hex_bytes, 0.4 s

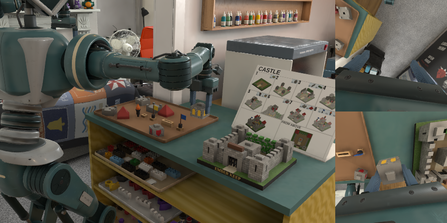R 128 384 1133, -1 100 0, 81 1 -59, 52. L -493 220 1604, 0 100 0, -93 0 38, 110. Base. Camera 1322, 1 33 94, 100 -2 0

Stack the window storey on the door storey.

750CC67CE8127F98AA970800800800800800800000800800800
